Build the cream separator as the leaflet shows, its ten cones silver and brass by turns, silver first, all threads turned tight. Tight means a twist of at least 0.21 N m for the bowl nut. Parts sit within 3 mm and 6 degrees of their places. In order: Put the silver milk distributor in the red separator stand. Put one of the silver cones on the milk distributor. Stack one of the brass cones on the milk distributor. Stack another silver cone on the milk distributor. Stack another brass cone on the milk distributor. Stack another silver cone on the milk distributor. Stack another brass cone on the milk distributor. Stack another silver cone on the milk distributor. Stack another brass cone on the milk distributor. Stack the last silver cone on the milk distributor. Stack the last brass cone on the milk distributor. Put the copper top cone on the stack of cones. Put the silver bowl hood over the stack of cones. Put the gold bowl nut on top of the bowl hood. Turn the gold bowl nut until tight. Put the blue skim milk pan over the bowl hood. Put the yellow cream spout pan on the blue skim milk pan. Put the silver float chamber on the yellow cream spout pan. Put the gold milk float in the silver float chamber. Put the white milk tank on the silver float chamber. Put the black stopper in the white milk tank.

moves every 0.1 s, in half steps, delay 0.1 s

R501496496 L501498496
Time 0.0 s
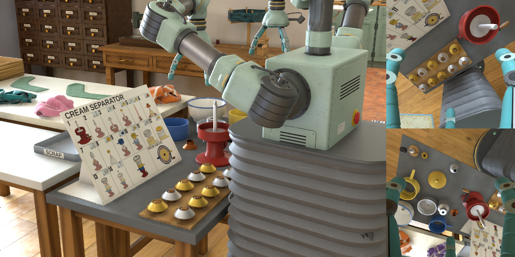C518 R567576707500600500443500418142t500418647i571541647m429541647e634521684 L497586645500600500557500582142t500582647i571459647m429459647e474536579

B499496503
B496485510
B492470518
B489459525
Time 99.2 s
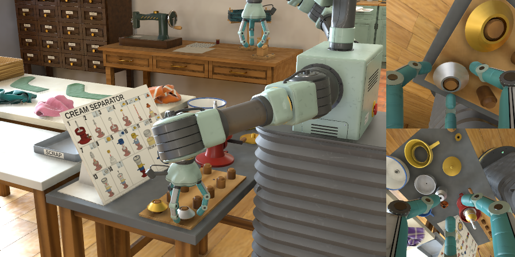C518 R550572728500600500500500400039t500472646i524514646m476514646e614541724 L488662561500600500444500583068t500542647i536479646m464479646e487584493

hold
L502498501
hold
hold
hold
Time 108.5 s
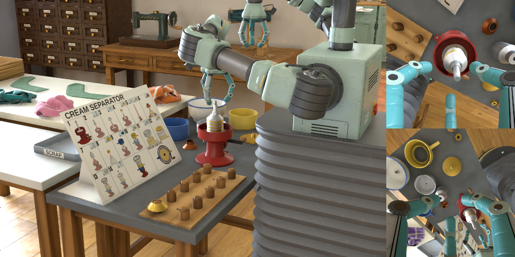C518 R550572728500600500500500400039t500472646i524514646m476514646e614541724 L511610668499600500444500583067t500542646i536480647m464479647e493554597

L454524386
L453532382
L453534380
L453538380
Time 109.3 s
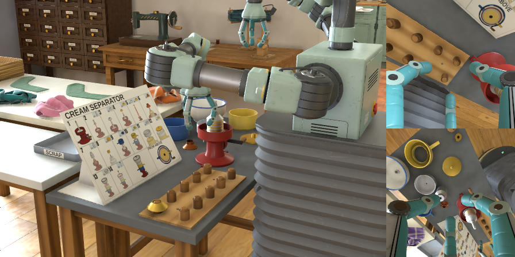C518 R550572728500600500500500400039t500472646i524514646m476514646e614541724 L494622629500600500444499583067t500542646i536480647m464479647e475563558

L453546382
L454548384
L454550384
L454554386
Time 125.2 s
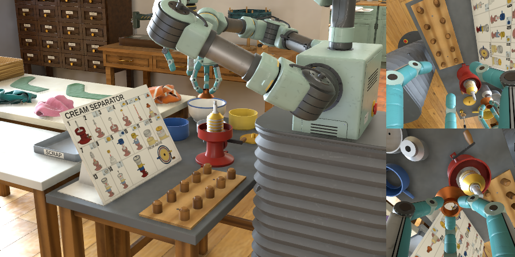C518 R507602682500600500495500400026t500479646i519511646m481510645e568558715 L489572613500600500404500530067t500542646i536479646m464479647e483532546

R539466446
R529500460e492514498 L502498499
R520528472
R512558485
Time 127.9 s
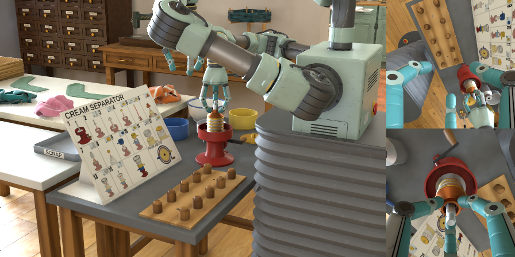C518 R513620674500600500495500400026t500479646i518510646m481510646e568572717 L489572613500600500404500530067t500542646i536479646m464479647e483533546

R501498498t500505498i493496497m507497498
Rt500502499i498499499m502499499
Rt500499500i501500500m499500500
Rt500498500i502501500m498501500
Rt500497500i503501500m497502500
Rt500496500i503502500m496502500
Rt500488500i511506500m490506500
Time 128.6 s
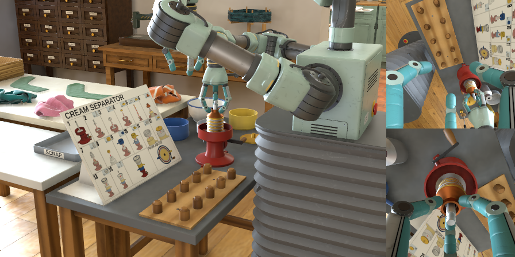C518 R513621674500600500495500400032t500476646i521512646m479512646e567572717 L489572613500600500404500530067t500542646i536479646m464479647e483533546

Rt500488500i510506500m490506500
Rt500490500
hold
Rt500498501
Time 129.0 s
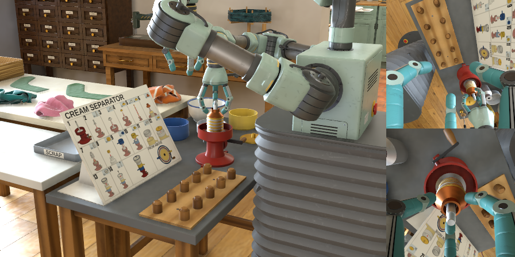C518 R513621674500600500495500400055t500464646i531517646m469517646e567572717 L489572613500600500404500530067t500542646i536479646m464479647e483533546

hold
R502494499
R502480499
R502462499m500501501
R502446499
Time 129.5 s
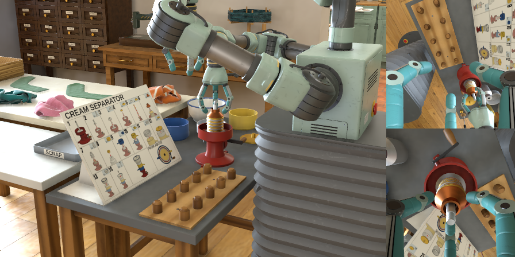C518 R513619674500600500495500400057t500463647i532518646m468518646e567570717 L489572613500600500404500530067t500542646i536479646m464479647e483533546

R502442501
R501454513
R500474529
R501500552
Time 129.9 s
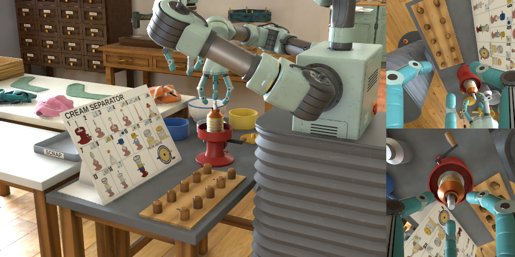C518 R513611675500600500495500400058t500463647i532518646m468519647e568565717 L489572613500600500404500530067t500542646i536479646m464479647e483533546

R500520570
R499538589
R500552599
R501562606
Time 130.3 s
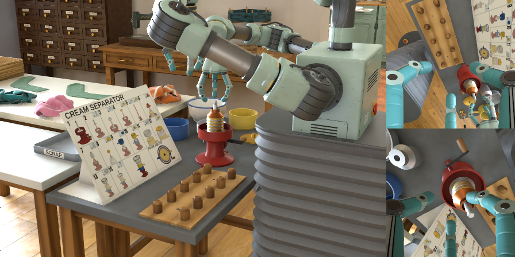C518 R512615688500600499495499400058t500463647i532518646m468519647e575567720 L489572613500600500404500530067t500542646i536479646m464479647e483533546

R500566608
R498568607
R499568603
R499566595
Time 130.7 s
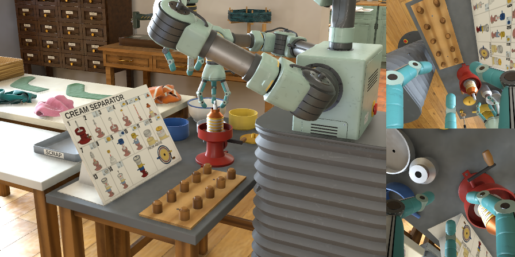C518 R512627706500600499495499400058t500463647i532518646m468519647e581573723 L489572613500600500404500530067t500542646i536479646m464479647e483533546

R499556581
R500544562
R501530542
R500516523
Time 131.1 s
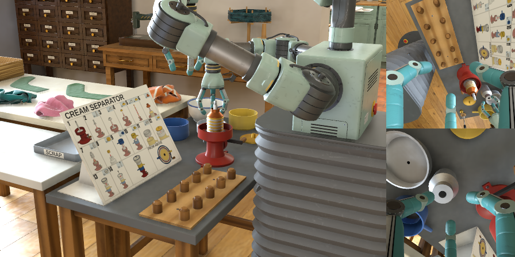C518 R512637720500600499495499400058t500463647i532518646m468519647e583578724 L489572613500600500404500530067t500542646i536479646m464479647e483533546

R500504508
R500498500502502501500
hold
hold
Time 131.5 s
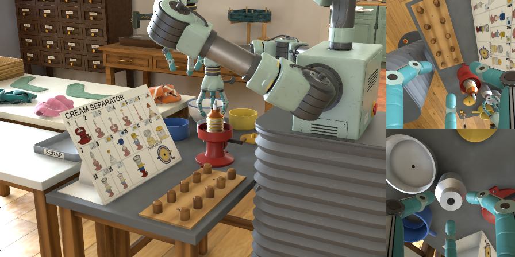C518 R512638723500600500494500400058t500463647i532518646m468519647e583578724 L489572613500600500404500530067t500542646i536479646m464479647e483533546

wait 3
R501496496
hold
hold
R501512496
R501528496
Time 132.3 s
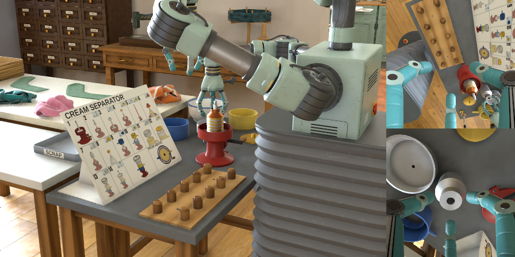C518 R512638722500600500494500400058t500463647i532518646m468519647e583578724 L489572613500600500404500530067t500542646i536479646m464479647e483533546

R501538496
R501536496
R501524496
hold
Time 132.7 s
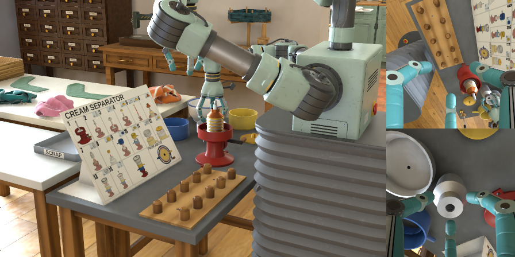C518 R512645722500600500494500400058t500463647i532518646m468519647e583582724 L489572613500600500404500530067t500542646i536479646m464479647e483533546

hold
hold
Rt500505500i497498501m504497500
Rt500512500i490495501m511493500
Rt500512500i490494500m511493500
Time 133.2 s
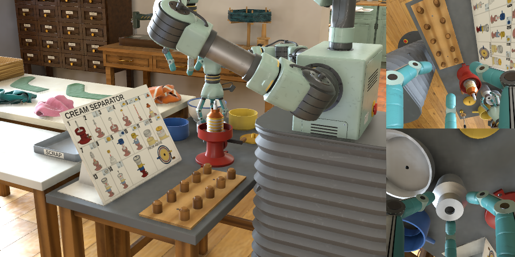C518 R512645722500600500494500400050t500467647i529517647m471516647e583582724 L489572613500600500404500530067t500542646i536479646m464479647e483533546

Rt500513500i489494500m512493500
Rt500502499i497498498m503499498
Rt500508495i488493494m512493493
Rt500516492i479488488m521487487
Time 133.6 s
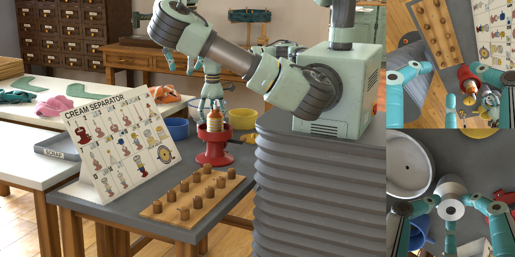C518 R512645722500600500494500400037t500473647i523513647m478513647e583582724 L489572613500600500404500530067t500542646i536479646m464479647e483533546

Rt500514494i482490491m517489491
R501492498m516490492
R501476496i483491492
R500456494
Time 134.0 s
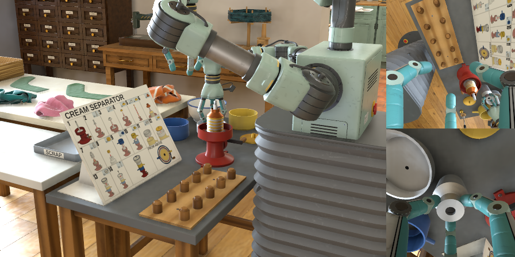C518 R512645722500600500494500400035t500474646i523512646m478513646e583582724 L489572613500600500404500530067t500542646i536479646m464479647e483533546

R494430484
R487406470
R483390454t500515493i480490490m518489490
R481380441t500518492i478489488m521487488
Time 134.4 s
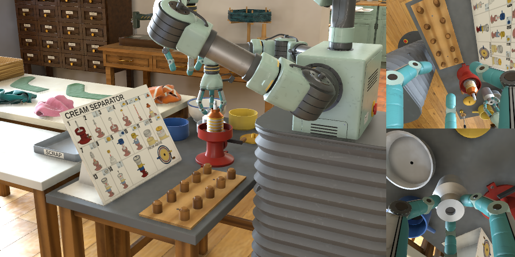C518 R510631718500600500494500400035t500474646i523512646m478513646e581574723 L489572613500600500404500530067t500542646i536479646m464479647e483533546

R481378431t500520491i476487486m523486486
R485380426t500519491
R490384423i476487487
R495386420
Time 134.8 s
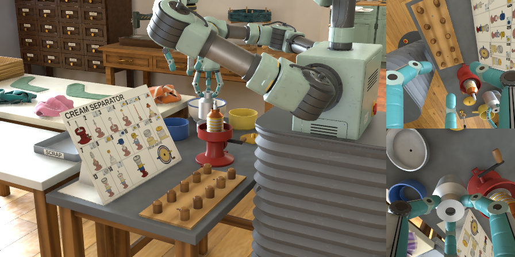C518 R507611706500600500494500400035t500474646i522513646m478512646e575563720 L489572613500600500404500530067t500542646i536479646m464479647e483533546

R500388415
R505390410
R512396408
R519404406
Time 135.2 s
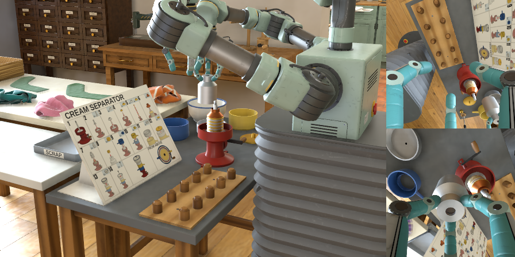C518 R507593692500600500494500400035t500475645i522513646m478512646e571551715 L489572613500600500404500530067t500542646i536479646m464479647e483533546

R526422412
R529444421
R528474435
R526500451e486514496
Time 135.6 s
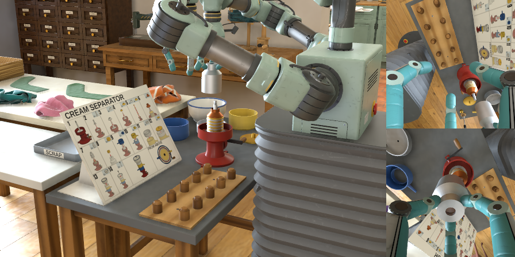C518 R511582678500600501494501400035t500475645i522513646m478512646e569544711 L489572613500600500404500530067t500542646i536479646m464479647e483533546

R518522470
R511530482
R506524493
hold
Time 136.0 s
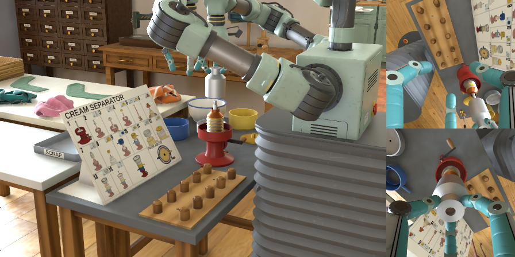C518 R513587674500600500494500400035t500475645i522513646m478512646e567549712 L489572613500600500404500530067t500542646i536479646m464479647e483533546

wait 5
R502498501
hold
hold
Rm523485487
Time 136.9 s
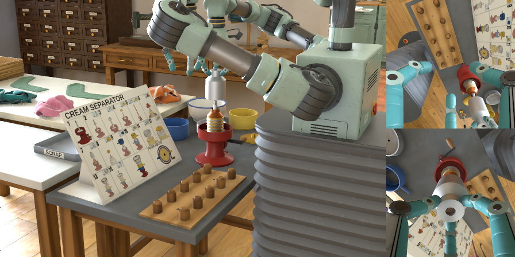C518 R513588674500600500494500400035t500475645i522513646m478512646e568549713 L489572613500600500404500530067t500542646i536479646m464479647e483533546

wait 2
R503508497
R503522497
R502544499
R502560501
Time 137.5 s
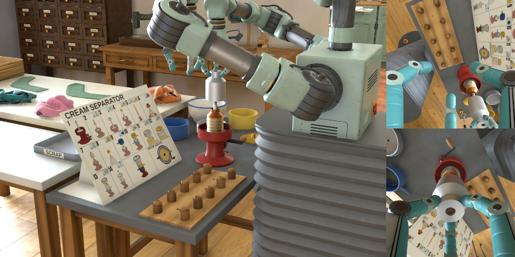C518 R513590674500600500494500400035t500475645i522513646m478512646e567552713 L489572613500600500404500530067t500542646i536479646m464479647e483533546

R502574501
R502580499
R503580497
R503574497
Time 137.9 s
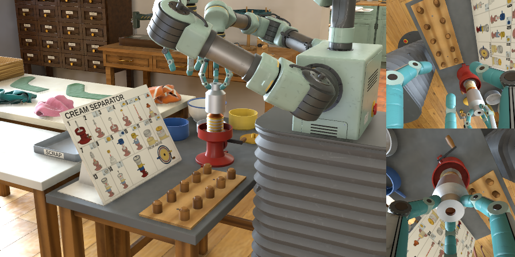C518 R513603674500600500494500400035t500475645i522513646m478512646e567562715 L489572613500600500404500530067t500542646i536479646m464479647e483533546

R502558499
R502542499
R501530498
R501524498
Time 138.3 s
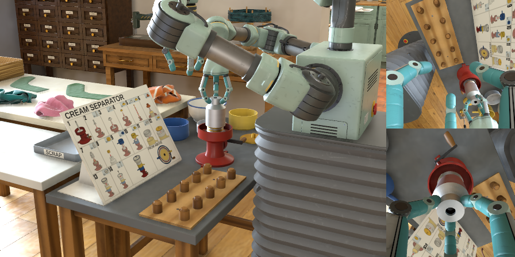C518 R513614674500600500494500400035t500475645i522513646m478512646e567568716 L489572613500600500404500530067t500542646i536479646m464479647e483533546

R502522499
R502518499
R502510499
Ri477486487
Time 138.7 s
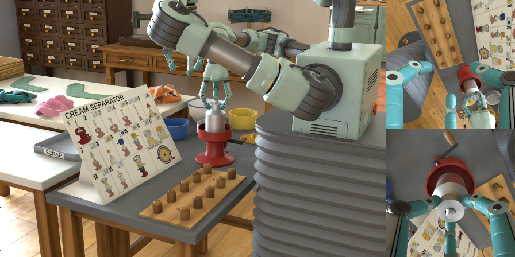C518 R513618674500600500494500400035t500475645i522513646m478512646e567571717 L489572613500600500404500530067t500542646i536479646m464479647e483533546

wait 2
R502498499t500510496i488493494m512492494
Rt500501500i499500500m501500500
Rt500499500i501501500m499501500
Rt500497500i502501500m498501500
Rt500497500i503502500m497501500
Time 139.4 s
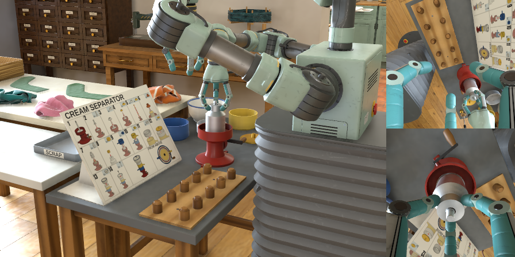C518 R513618674500600500494500400039t500472646i524514646m476514646e568571717 L489572613500600500404500530067t500542646i536479646m464479647e483533546

Rt500492500i507504500m492504500
Ri507504500m492505500
Rt500494500m494504500
hold
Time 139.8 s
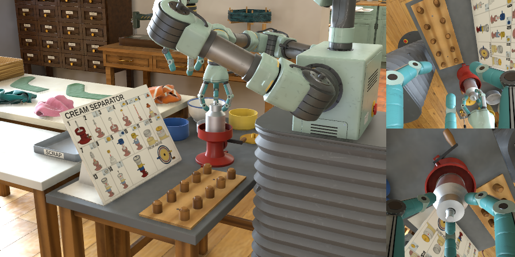C518 R513618674500600500494500400055t500465646i530518646m469518646e568571717 L489572613500600500404500530067t500542646i536479646m464479647e483533546

Ri501501501
Rt500499501
hold
R501488498
R501472498
R502452499
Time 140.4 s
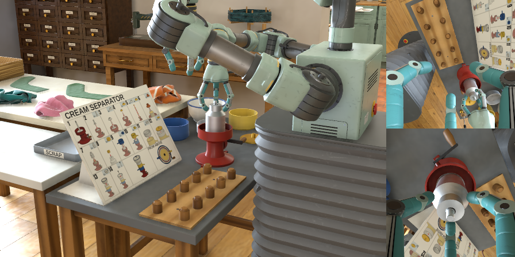C518 R513617674500600500494500400058t500463647i532519647m468518646e567570716 L489572613500600500404500530067t500542646i536479646m464479647e483533546

R506440502
R516440510
R529452522
R545472539
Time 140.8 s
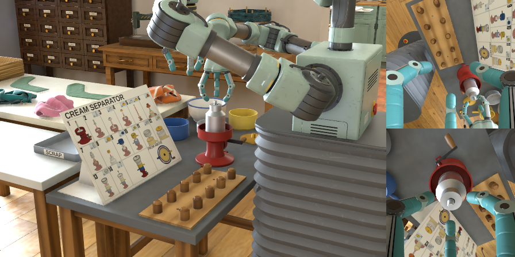C518 R515608675500600500494500400058t500463647i532519647m468518646e570564717 L489572613500600500404500530067t500542646i536479646m464479647e483533546

R564494554
R577514566500496500500
R586530575500492500500
R588540575500478500500
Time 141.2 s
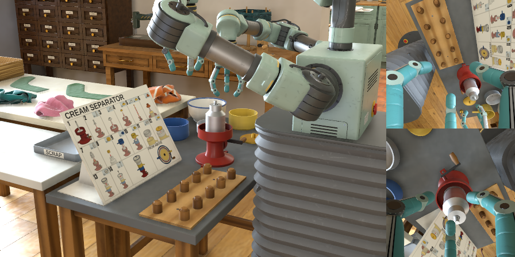C518 R527609686500600500496500400058t500463647i532519647m468518646e584565724 L489572613500600500404500530067t500542646i536479646m464479647e483533546

R585544570501456498500
R580544565501436498500
R575546561501424498500
R573548561500420500500
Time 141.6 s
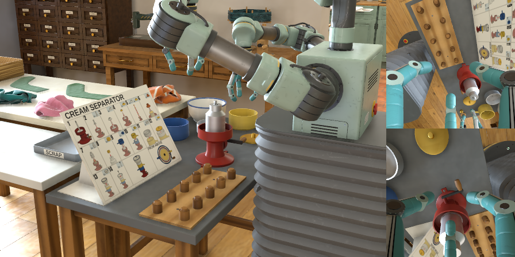C518 R541617698500600500528500404058t500463647i532519647m468518646e603568729 L489572613500600500404500530067t500542646i536479646m464479647e483533546

R572550563500418500500
R573552561502418501500
R573552561502416501500
R571552560502416501500
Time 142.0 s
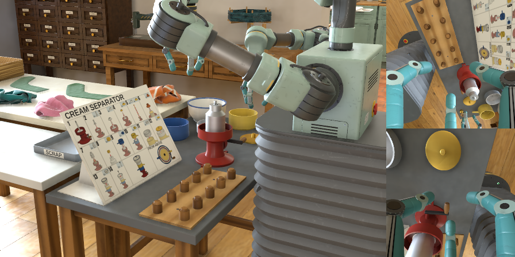C518 R554627709500600500570500428058t500463647i532519647m468518646e621571730 L489572613500600500404500530067t500542646i536479646m464479647e483533546

R571552560500416500500
R569554558500418500500
R569556558500418500500
R569558558502418501500
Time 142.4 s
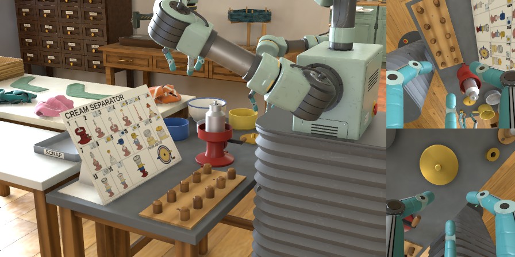C518 R566636719500600500595500470058t500463647i532519647m468518646e636574727 L489572613500600500404500530067t500542646i536479646m464479647e483533546

R569558558502416501500
R569558558502416499500
R567560557501416498500
R564560554500420500500
